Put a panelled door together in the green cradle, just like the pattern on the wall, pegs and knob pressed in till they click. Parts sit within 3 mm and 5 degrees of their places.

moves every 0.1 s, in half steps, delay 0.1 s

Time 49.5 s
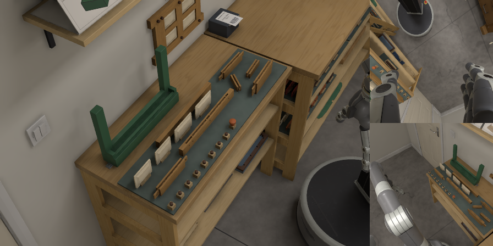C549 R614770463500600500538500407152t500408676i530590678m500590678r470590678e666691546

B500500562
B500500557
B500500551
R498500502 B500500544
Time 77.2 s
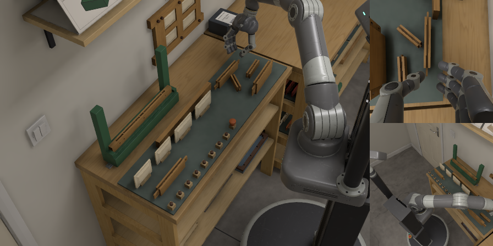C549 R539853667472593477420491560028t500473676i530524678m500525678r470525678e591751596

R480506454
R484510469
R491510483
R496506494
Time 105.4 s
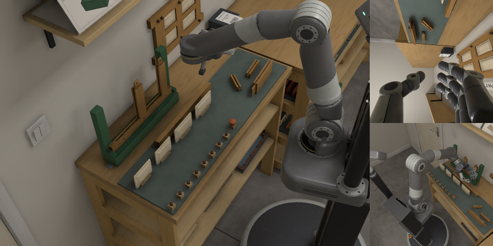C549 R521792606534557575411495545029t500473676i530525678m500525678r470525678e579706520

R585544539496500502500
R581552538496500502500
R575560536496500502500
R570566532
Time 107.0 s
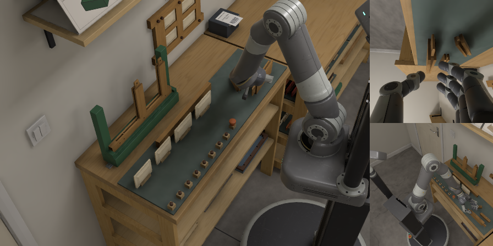C549 R558849623530564571411494544029t500473676i530525678m500525678r470525678e559715539

hold
R500506500
R498516500
R498528500
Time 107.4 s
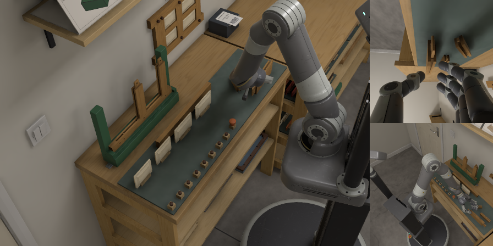C549 R558850623530564571410494544029t500473676i530525678m500525678r470525678e558716540

R498536500
R500542500
R500544500
R500538500e474526528
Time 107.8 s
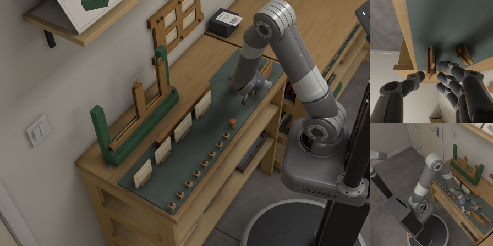C549 R557858623530564570411494544029t500473676i530525678m500525678r470525678e550722544

R500530500
R500520500
R500510500
hold
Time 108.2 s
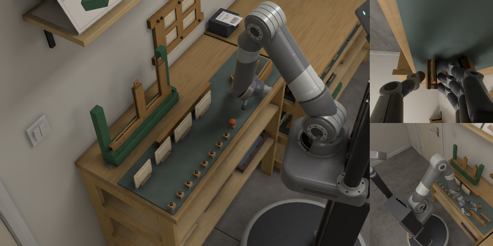C549 R557864623530564571411494544029t500473676i530524678m500525678r470525678e547725548

hold
Ri500501501
Rt500504500i500497501m500496500r500495500
Rt500505500i500496501m500495500
Rt500505500i500495500m500495500r500494500
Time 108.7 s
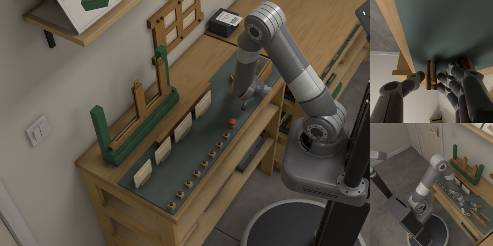C549 R557864623530564571410493544025t500474676i530524678m500523678r470523678e547725548

Rt500505500i500494500m500495500r500494500
Rt500505500i500494500m500495500r500494500
Rt500501500m500495500r500494500
Ri500493499m500500499r500500499
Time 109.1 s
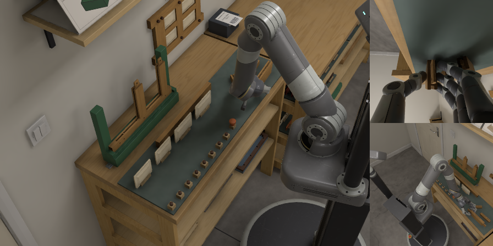C549 R557864623529564571410493544017t500478676i530522679m500518679r470518679e548725548

Rt500500499i500492499m500501499
Rr500501499
Ri500492499
Ri500492499
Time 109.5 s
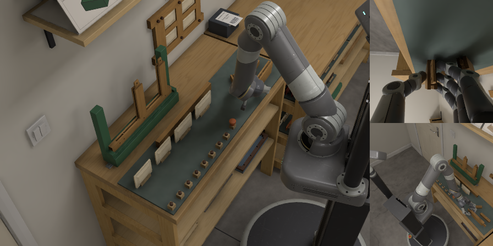C549 R557864623529564571410493544019t500477676i530519679m500519678r470519678e548725548

Ri500492499
R504506498t500504499i500495498m500499500r500498500
Rt500513495i500491496m500494498r500494498
Rt500520492i500486494m500490497r500489496
Rt500522490i500484494m500489496r500488495
R504504498t500521491
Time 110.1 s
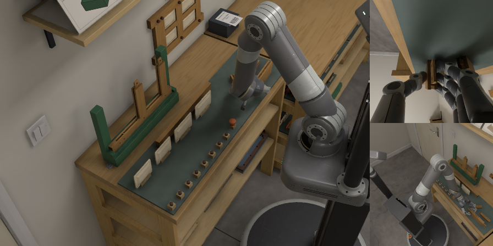C549 R557864623529564571411492544014t500480675i530517679m500518677r470517678e548725548

R502498496
R500488496
R491468493t500518492i500487495m500491497r500489496
R479450486t500514495i500489496m500493498r500492497
R466434477t500515494r500491497
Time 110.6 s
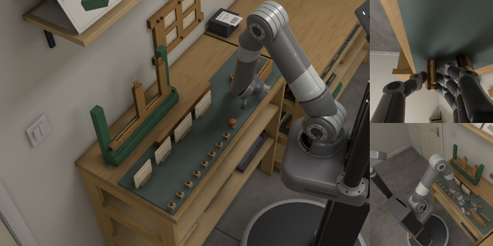C549 R555859622530564571410493544014t500480675i530517679m500517677r470517678e552720543

R454426468t500517493i500488495m500491497r500490496
R443426461t500520492i500487495m500490497r500489496
R433430459500500500500t500521491i500486495m500490496r500488496
R427436456496500502500
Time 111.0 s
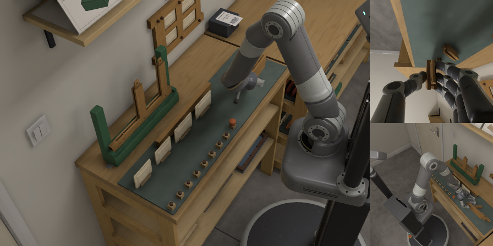C549 R545844614529565570410493544014t500479675i530516678m500517677r470517678e562712532

R424440452494500506500
R422444450489500509500
R422448452483500511500
R419450454479500516500
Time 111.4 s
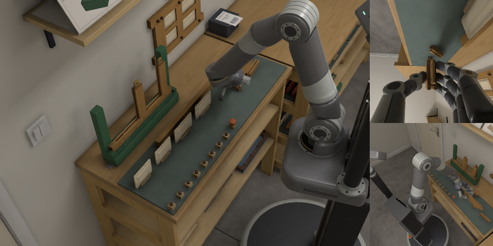C549 R528831604525571566410492544014t500479675i530516678m500517677r470517678e569708526

R418452451474500520500
R418452451472500520500
R418454451472500522500
R416458451472500522500
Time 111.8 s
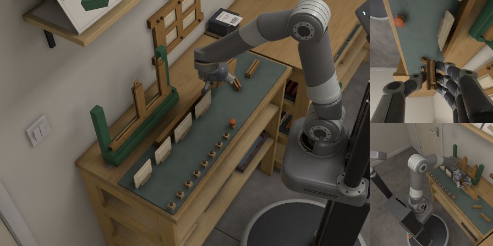C549 R510821592514585551412488545014t500479675i530516678m500517677r470517678e575706523

R415458453470500522500
R413460453470500522500
R415462453470500520500
R414464451470500520500
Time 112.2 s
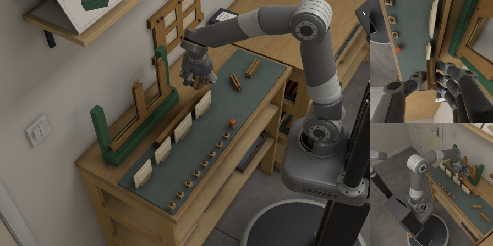C549 R492812581500595531414484549014t500479675i530516678m500517677r470517678e574707524

R413468453470500520500
R413470455470502520500
R411472453468502520500
R409474453468500520500
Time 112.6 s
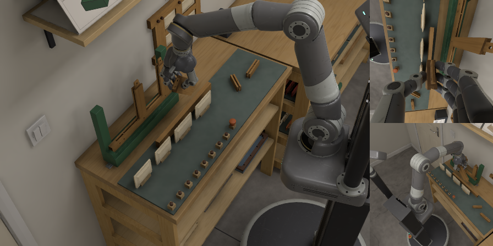C549 R473805570487599509417484553014t500479675i530516678m500517677r470517678e568709528

R409476455468500520500
R409480457468500520500
R407484457468500520500
R405490458468502520500
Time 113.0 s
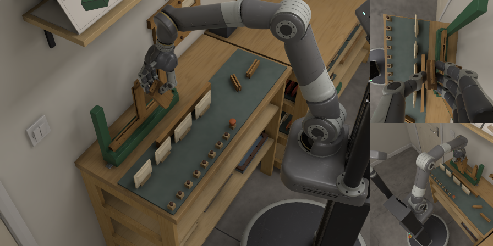C549 R452800559474596486418486556014t500479675i530516678m500517677r470517678e559714534

R405496462468502520500
R406508469467500517500
R410518475469500518500
R421530486473502516500
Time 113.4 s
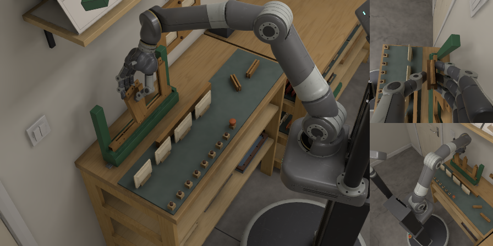C549 R432800550463586465420490559014t500479675i530516678m500517677r470517678e547723543

R436536493477502514500e462550549
R456534499485500509500i500487496r500488495
R472528504492500505500
R486518503496502504500
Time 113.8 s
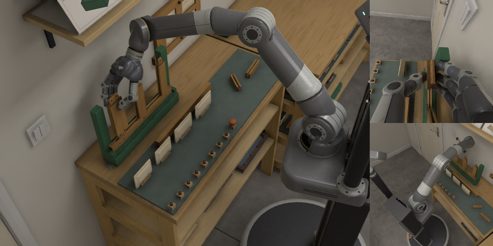C549 R419807548458577453420493560014t500479675i530516679m500517677r470517678e540732550

R496510504
R498506500
hold
hold
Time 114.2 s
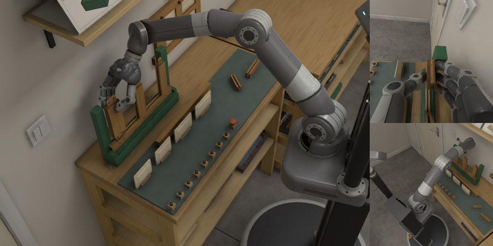C549 R418809548456576452421493561014t500479675i530516679m500517677r470517678e539733551

hold
R500500500
R500504502500500502500
R502508502502502502500
R502510500
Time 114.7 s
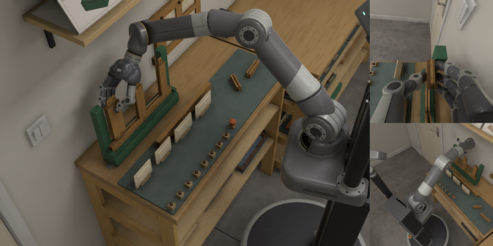C549 R418810548455576453421492561014t500479675i530516679m500517677r470517678e540733551

R500508500500500500500
R500510500
R500510502
R502508500
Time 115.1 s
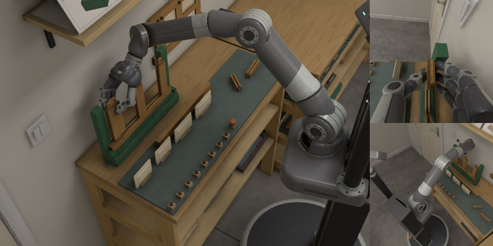C549 R418812548455576453422492561014t500479675i530516679m500517677r470517678e539733551

R502508500
R500510500
R500510500
R500510500
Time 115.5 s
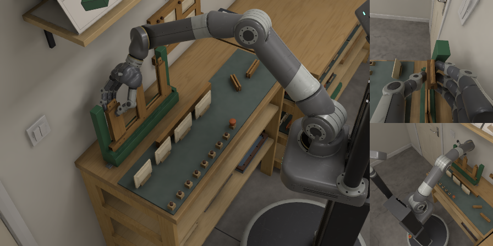C549 R418815548455576453422492561014t500479675i530516679m500517677r470517678e539734552

R502508500
R502510500
R500508500
R500508500
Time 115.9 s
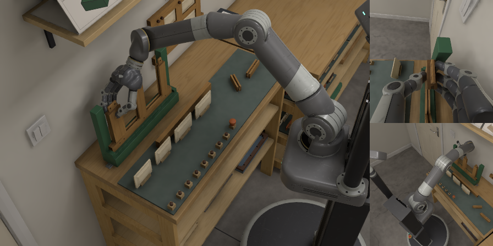C549 R418817548455576453422492561014t500479675i530516679m500517677r470517678e539735552

R500506500
hold
hold
R500500500
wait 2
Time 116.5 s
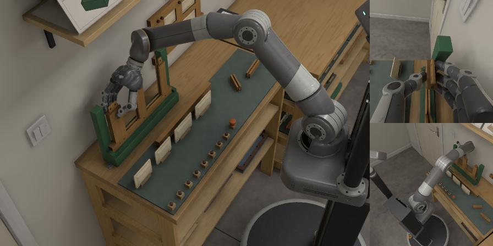C549 R418817549455576453422492562014t500479675i530516679m500517677r470517678e539735552

hold
Rt500519493i500488496m500491497r500489496
Rt500509497i500495498m500496499r500495498
Rt500499500i500501500m500501500r500501500
Rt500498500i500502500m500502500r500502500
Rt500497500i500503500m500503500r500503500
Rt500497500i500504500m500504500r500504500
Rt500495500i500508499m500505500r500505500
Ri500506499
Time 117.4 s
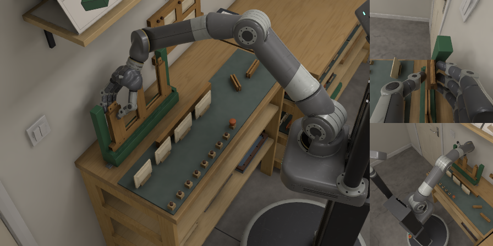C549 R418818549455576453422492561024t500475676i530522679m500522678r470522678e539735552

R500500500t500498500m500503500r500503500
hold
hold
R502498502
R506496506i500499499
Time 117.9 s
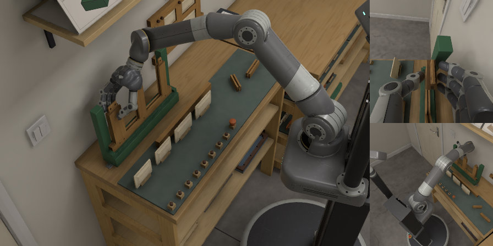C549 R418818549455576453422492562029t500472676i530526678m500525678r470525678e539735552

R511482515
R518466524
R530452528
R542446525t500501500m500499500r500499500
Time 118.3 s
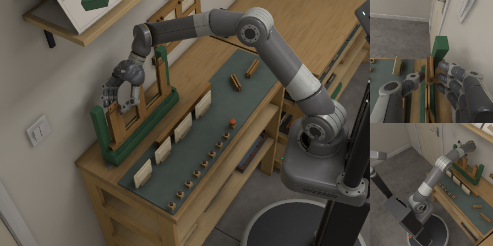C549 R422811553455576453422492562029t500472676i530525677m500525678r470525678e543731553

R554452508t500505500i500497500m500496500r500496500
R565464487502500498500
R573482464504498494500i500497500
R574498446509498493500t500503499i500499500m500499500
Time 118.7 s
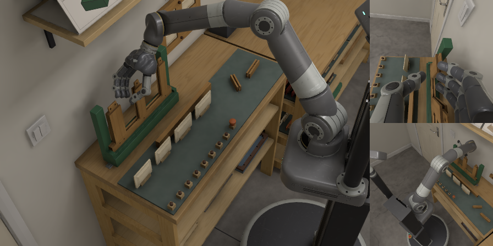C549 R436803551456577455422491561021t500477676i530522677m500521678r470521678e554721548

R566514429515500489500t500501500i500501500
R554524420521500484500t500502499i500501500r500499500
R539538417526498480500t500505499i500498500m500498500r500497500
R523550418528498478500t500509497i500496499m500496499r500496499
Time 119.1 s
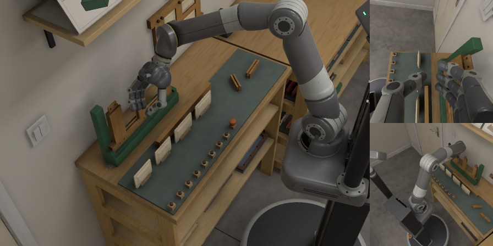C549 R449808535464587466421490560019t500479675i530522677m500521678r470520678e562713534

R506560420530500478500t500498501i500501501m500500501r500501500
R492566421530500480500i500500501m500501501
R480572426530498480500r500502501
R469576435530498478500
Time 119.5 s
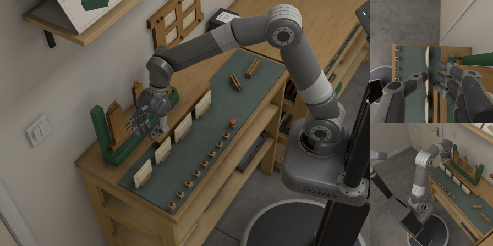C549 R448823519478597486419490557018t500478676i530521678m500520678r470520678e553715524

R464576447526500480500
R465574459523500484500
R474564474517500489500
R483552485510500495500
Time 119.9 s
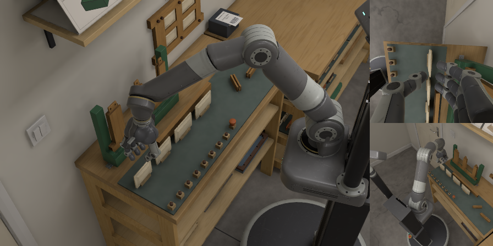C549 R442839510491600503417491556020t500477676i530521678m500520678r470520678e536725516

R492536495506500496500
R498522500
hold
R500502500
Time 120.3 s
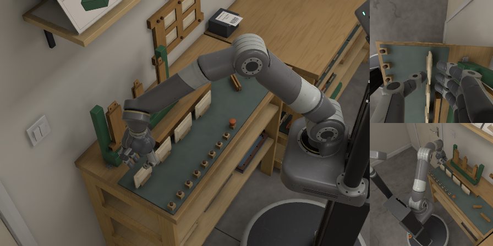C549 R441844509492600505417491555020t500477676i530521678m500520678r470520678e533728514

hold
hold
R500506500
R500512500500500502500
R500524502
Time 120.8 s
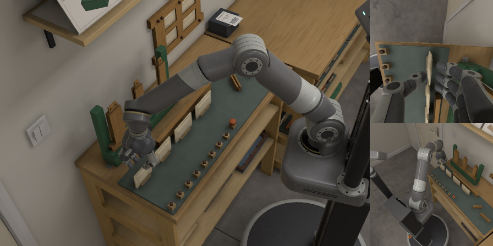C549 R441846509492600505417490555020t500477676i530521678m500520678r470520678e532729514

R500532502
R500532500
R500526500
R502516500
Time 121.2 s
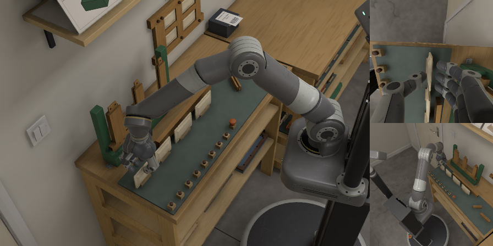C549 R441852510492600505417490555020t500477676i530521678m500520678r470520678e530731514

R500508500
R500502500
hold
Rt500504500i500496500m500495500r500495500
Rt500505500i500495500m500494500r500494500
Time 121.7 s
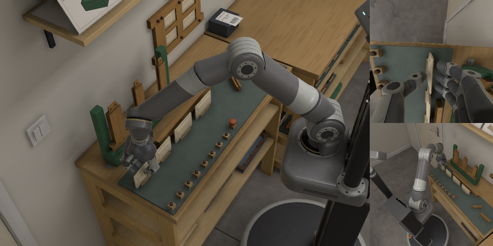C549 R441853510491599505417490555019t500477676i530521678m500520678r470520678e530731514

Rt500505500i500495500m500494500r500494500
Rt500505500i500495500m500494500r500494500
Rt500505500i500495500m500494500r500494500
Rt500505500i500495500m500494500r500494500
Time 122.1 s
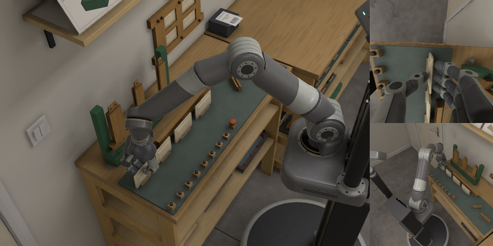C549 R441853510491599505417490555007t500483676i530515678m500513679r470513679e530731514

Rt500505500i500494500m500495500r500495500
Rt500499500i500494500m500499499r500499499
Rt500505498i500498499m500496498r500496498
Rt500514493i500495497m500492496r500492496
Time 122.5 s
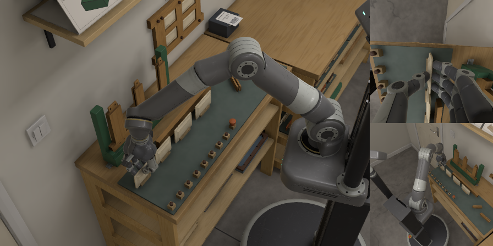C549 R441853510491599505417490555003t500484677i530510679m500510679r470510679e530731514

Rt500523489i500492495m500488495r500488495
Rt500523488i500490495m500488495r500488495
Rt500522489m500488495
R500494500
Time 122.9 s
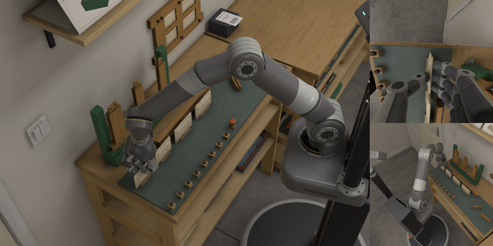C549 R441853510491599505417490555000t500486675i530510678m500509678r470509678e530731514

R500486500
R500470502
R502454506
R501436516
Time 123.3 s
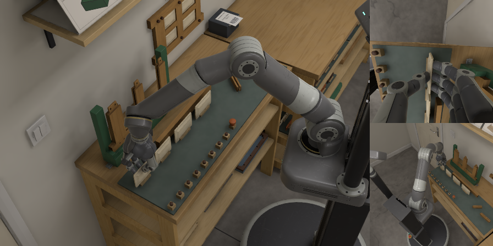C549 R441849510491599505417490555000t500486675i530510678m500509678r470509678e532729514

R500422524
R501414536
R500410548
R499412558
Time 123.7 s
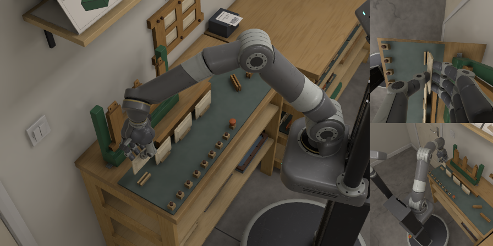C549 R441831516491599505417489555000t500486675i530510678m500509678r470509678e539723517

R499416562
R499420566500500498500
R498422570
R496426574
